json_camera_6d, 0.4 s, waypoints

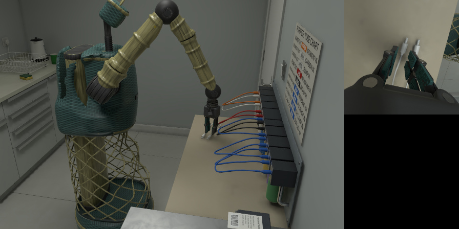R 222 86 1767, 0 91 41, -86 -21 47, 28. Base. Camera 1688, 0 -91 -41
{"arm": {"position": [0.222, 0.086, 1.767], "rotation": [-0.518, 0.349, -0.781, -0.855, -0.210, 0.473], "gripper": 0.028}, "base": [0.000, 0.000, 0.000]}

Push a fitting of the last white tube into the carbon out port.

{"arm": {"position": [0.220, 0.113, 1.780], "rotation": [-0.518, 0.353, -0.779, -0.855, -0.208, 0.475], "gripper": 0.028}, "base": [0.000, 0.000, 0.000]}
